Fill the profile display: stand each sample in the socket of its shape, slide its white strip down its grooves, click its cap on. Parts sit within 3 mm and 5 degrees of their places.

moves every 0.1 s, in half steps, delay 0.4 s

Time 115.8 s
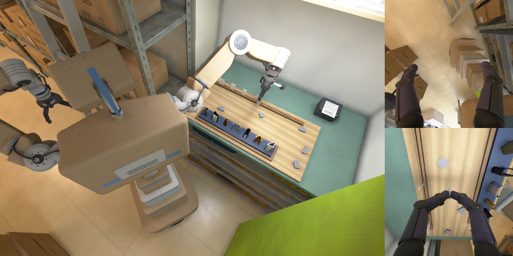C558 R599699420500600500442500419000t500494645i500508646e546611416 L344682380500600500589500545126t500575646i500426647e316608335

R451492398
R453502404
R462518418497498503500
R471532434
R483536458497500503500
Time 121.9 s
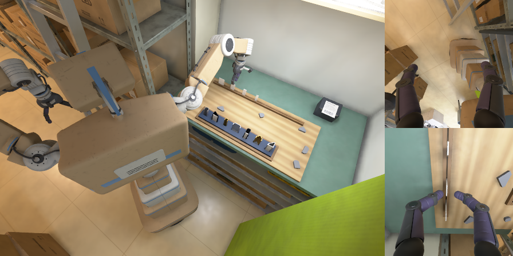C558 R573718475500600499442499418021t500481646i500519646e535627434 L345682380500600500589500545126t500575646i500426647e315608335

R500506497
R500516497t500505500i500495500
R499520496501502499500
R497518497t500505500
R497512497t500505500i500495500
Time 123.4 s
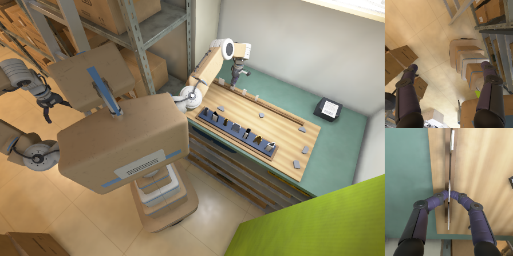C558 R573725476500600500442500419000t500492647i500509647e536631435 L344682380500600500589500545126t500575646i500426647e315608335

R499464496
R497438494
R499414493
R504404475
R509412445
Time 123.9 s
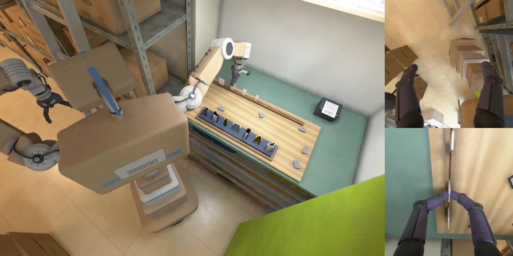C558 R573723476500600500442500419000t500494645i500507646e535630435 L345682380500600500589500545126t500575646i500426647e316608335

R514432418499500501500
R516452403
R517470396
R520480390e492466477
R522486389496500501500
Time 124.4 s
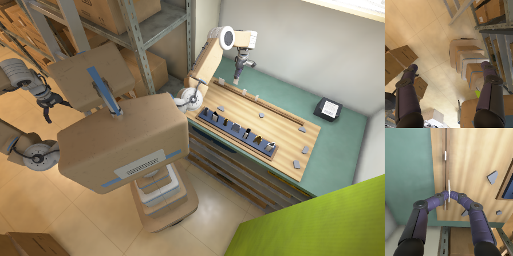C558 R575700466500600501442501419000t500494645i500507646e531611429 L344682380500600500589500545126t500575646i500426647e316608335

R520490387
R518492390
R519492389
R520492390496500501500
R520494390
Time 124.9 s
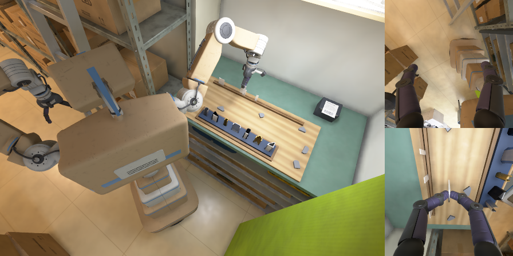C558 R580696441500600500441500419000t500494645i500507646e529603423 L345682380500600500589500545126t500575646i500426647e316608335

R520494390
R519492392
R518492390
R519494389497500503500e549526479
R520498393e554538479
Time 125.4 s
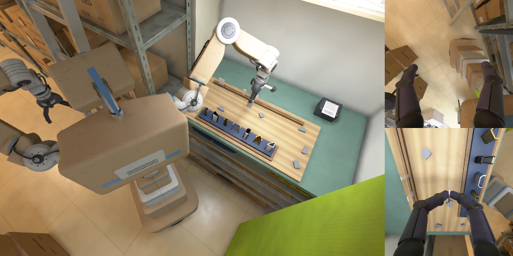C558 R585695411499600499441498419000t500494645i500507646e534601419 L345682380500600500589500545126t500575646i500426647e316608335

R522506395
R517520404e549532462
R512532423e546544473
R509536448
R504534472
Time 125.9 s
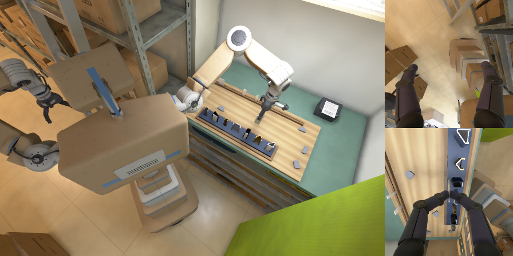C558 R591694379498600498442497419000t500494645i500507646e549607408 L345682380500600500589500545126t500575646i500426647e316608335

R502524487
R500508494499500499500
hold
hold
R499498499
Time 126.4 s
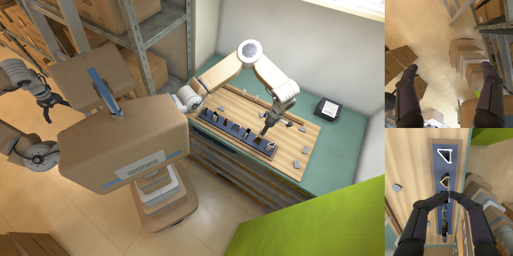C558 R594703367497600498442497419000t500494645i500507646e557616403 L345682380500600500589500545126t500575646i500426647e316608335

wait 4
R500498497
R501502499
R501504499
R501506499
R500506497
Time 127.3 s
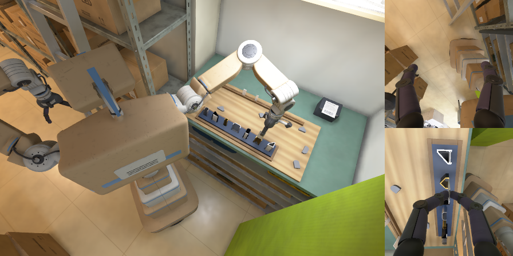C558 R594704367498600497442496419000t500494645i500507646e557616403 L345682380500600500589500545126t500575646i500426647e316608335

R500506497
R497508497e505516506
R497506497e505518509
R500502497
R500500497
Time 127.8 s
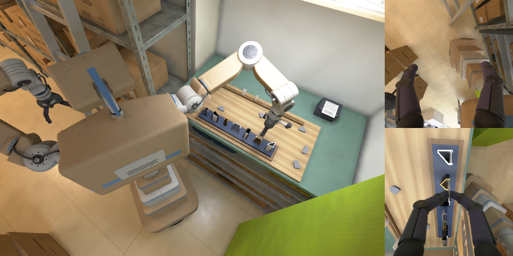C558 R594706368498600497442496419000t500494645i500507646e558617403 L345682380500600500589500545126t500575646i500426647e316608335

hold
hold
R497510497
R499522499
R500530497e510528502
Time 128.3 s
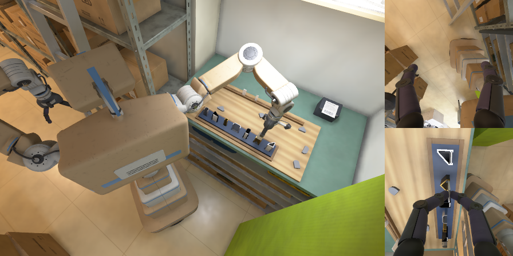C558 R594707368498600497442496419000t500494645i500507646e559620404 L345682380500600500589500545126t500575646i500426647e316608335

R500534494501498499500t500510495i500484492e511538506
R499530496t500503499i500494498e510536505
R500522497t500499500i500501500e507528504
R500512497t500497500i500503500e504520504
R497504497t500495500i500505500e503514503
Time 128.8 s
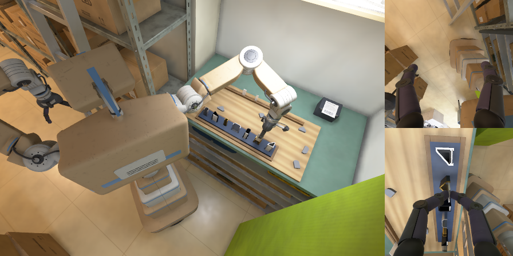C558 R594713368498600497442496419000t500494645i500507646e560623404 L345682380500600500589500545126t500575646i500426647e316608335

Rt500493500i500506500e501508501
R500498497
hold
Ri500501500
hold
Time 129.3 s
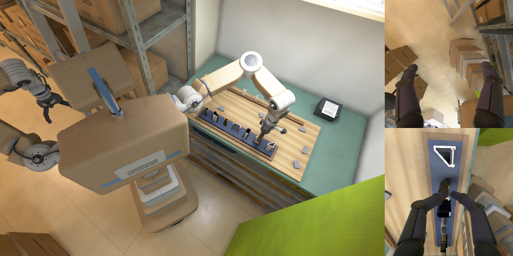C558 R594718367498600498442497418005t500489646i500511646e562630406 L345682380500600500589500545126t500575646i500426647e316608335

R499494499t500496500i500503500
R497478503
R494462511i500503500
R486452541t500499500
R475456570
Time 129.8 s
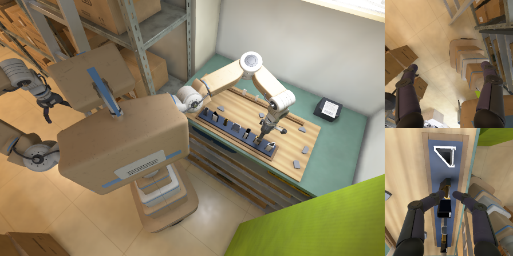C558 R594718367498600498442497418014t500484646i500515647e562630406 L345682380500600500589500545126t500575646i500426647e316608335

R469470590
R466488598
R466500598
R467506597503500500500
R466506598
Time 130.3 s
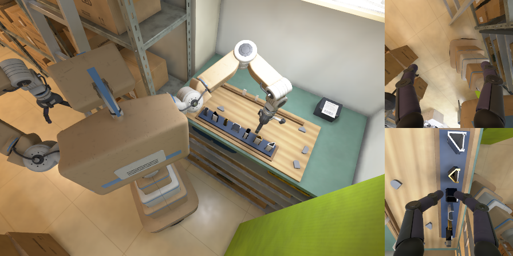C558 R589708382499600498442497418021t500481646i500518647e552619415 L344682380500600500589500545126t500575646i500426647e316608335

R466506598
R466508601
R466508601
R467508599
R466508598
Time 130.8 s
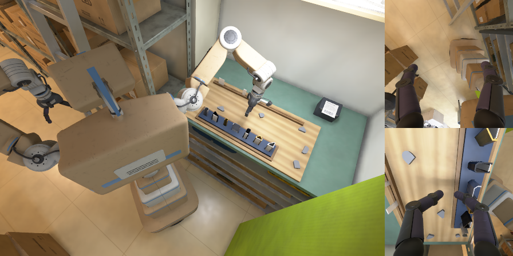C558 R580710409499600498442498418021t500481646i500518647e536614427 L345682380500600500589500545126t500575646i500426647e316608335

R466508598503500500500
R466508598
R466506598
R466506598503500497500
R467508599
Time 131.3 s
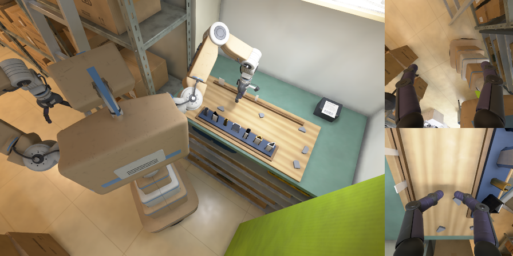C558 R572713435499600498442498418021t500481646i500518647e526614433 L345682380500600500589500545126t500575646i500426647e316608335

R466508598
R466508598
R467506597
R473506583503500500500
R477504571
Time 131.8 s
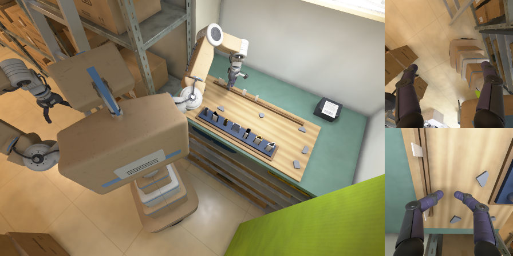C558 R563716462500600499442499418021t500481646i500518647e521617437 L344682380500600500589500545126t500575646i500426647e316608335

R483502552
R488500534
R492498515
hold
hold
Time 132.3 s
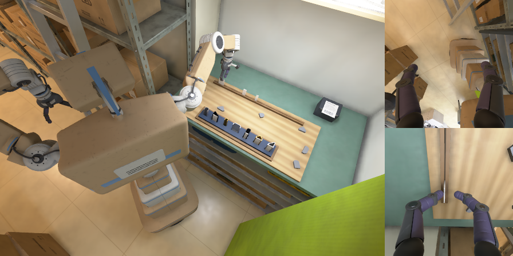C558 R555719487500600499442499418021t500481646i500518647e525628440 L345682380500600500589500545126t500575646i500426647e315608335

hold
R499506496
R499516496503500500500t500505500i500495500
R499520496
R499518496t500505500i500495500
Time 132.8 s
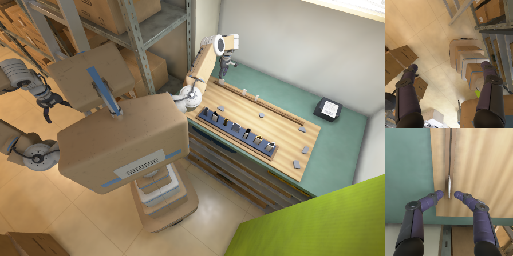C558 R554719489500600500442500418021t500481646i500518647e525630440 L344682380500600500589500545126t500575646i500426647e315608335

R500512497t500505500i500495500
R499506496t500505500i500495500
Rt500505500i500495500
Rt500505500i500495500
Rt500505500i500495500
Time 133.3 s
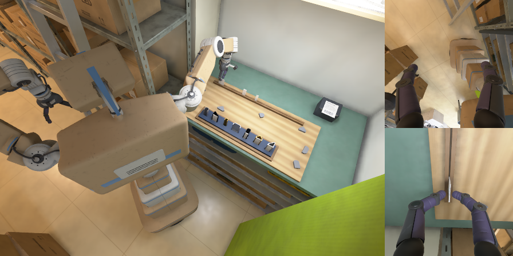C558 R554724489500600501442500418011t500486646i500514647e525633440 L345682380500600500589500545126t500575646i500426647e316608335

R500496497t500502499i500496498
Rt500507496i500488494
Rt500512493i500480489
R499492496t500514492i500479488
R499474496t500514493i500479489
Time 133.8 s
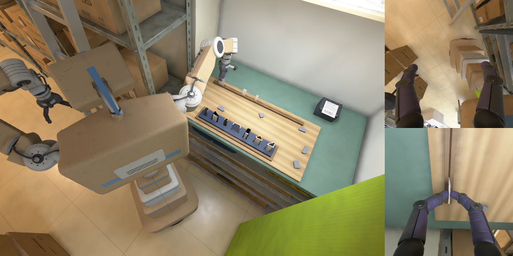C558 R554725489500600501442500418000t500492647i500509647e525633441 L344682380500600500589500545126t500575646i500426647e315608335

R499452496
R499424493
R498404486
R501406458
R505422427
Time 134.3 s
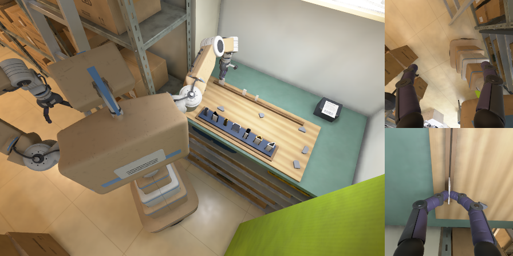C558 R554722489500600501442500418000t500493645i500507646e525632440 L345682380500600500589500545126t500575646i500426647e316608335

R509442404e463426472
R509460393497500500500e464438473
R511474389e468456481
R512482387
R512490387
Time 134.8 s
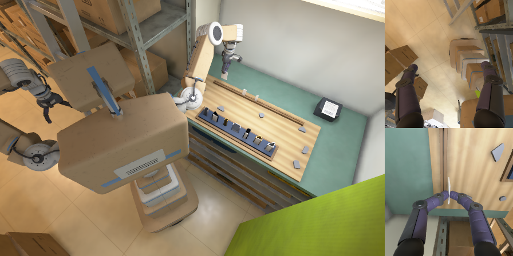C558 R555700479500600502442501418000t500493645i500507646e520614435 L344682380500600500589500545126t500575646i500426647e316608335

R512492384496500501500
R512492387
R512492384
R514492383
R511492386496498501500
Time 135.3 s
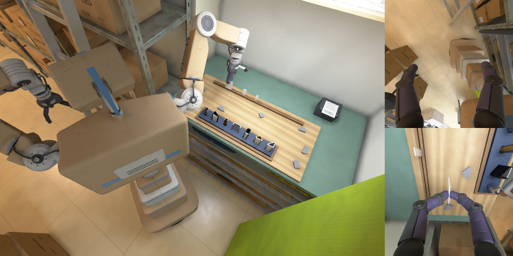C558 R559695446500600501442501419000t500493645i500507646e511600429 L345682380500600500589500545126t500575646i500426647e316608335

R511494386e526492484
R512496384
R512502387
R512510390496500501500
R511524410
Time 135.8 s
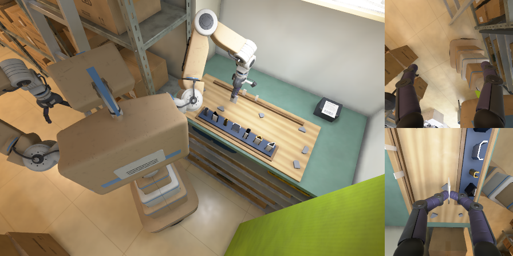C558 R562694419499600500442499418000t500493645i500507646e513598426 L344682380500600500589500545126t500575646i500426647e316608335

R508536432
R504536458
R502530479
R500518492
hold
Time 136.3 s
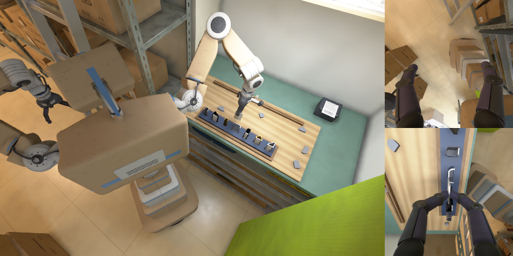C558 R565699391498600499442498418000t500493645i500507646e529600420 L345682380500600500589500545126t500575646i500426647e316608335

hold
hold
R499498496
R500502497
R499504499
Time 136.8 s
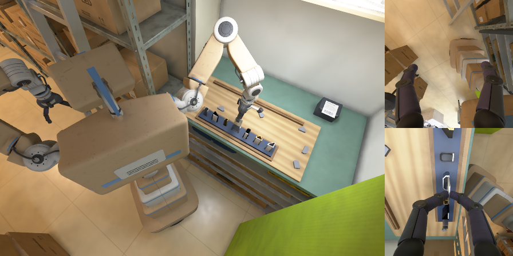C558 R566704389498600498442497418000t500493645i500507646e533603420 L344682380500600500589500545126t500575646i500426647e316608335

R499504499
R500504497
R500506497
R499506499
R497506497
R499504496
